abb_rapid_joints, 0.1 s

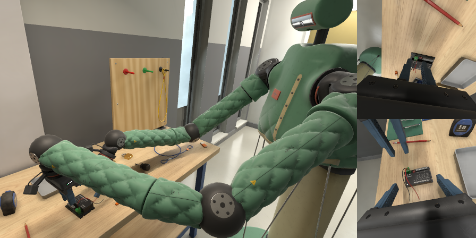R joints 43 10 -43 79 -137 63 -12, 941 105 67, 42 53 -73, 78 -62 0, 100. L joints 61 22 -51 61 62 -99 -100, 976 192 96, -11 -13 -99, 78 -63 0, 26. Torso joints 750. Camera 701 758 613, -13 -93 -35, -99 11 7
T_ROB_R: MoveAbsJ [42.8,9.7,-42.8,79.0,-136.9,62.8,-12.3], vmax, fine, tool0;
T_ROB_R: g_MoveTo 100.0;
T_ROB_L: MoveAbsJ [60.7,21.9,-51.2,60.9,62.4,-99.0,-100.4], vmax, fine, tool0;
T_ROB_L: g_MoveTo 25.5;
Set_torso [749.9];

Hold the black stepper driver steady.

T_ROB_L: MoveAbsJ [60.7,21.9,-51.1,60.9,62.4,-99.0,-100.4], vmax, fine, tool0;
